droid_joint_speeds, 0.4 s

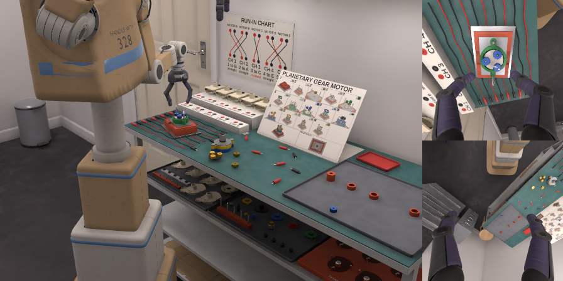R joints 154 -8 -141 67 -75 79 54, 385 -140 639, 0 0 -100, 0 100 0, 126, tips 0 -74 146, 0 74 147. L joints 4 8 81 94 -13 -102 -33, 101 614 135, 0 0 -100, -81 -58 0, 66, tips 0 42 146, 0 -41 147. Torso joints 711. Base. Camera 520 -1330 809, -13 91 -40, 99 14 -1

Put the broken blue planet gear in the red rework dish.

[0.00, 0.00, 0.00, 0.00, 0.00, 0.00, 0.00, 0.00, 0.000, 0.000, 0.000, 0.000, 0.000, 0.000, -0.06, -0.03, -0.04, 0.02, 0.34, 0.03, 0.58, 0.68, 0.000, -0.034, 0.000, 0.000, 0.034, 0.000, 0.000, 0.000, 0.000, 0.000]
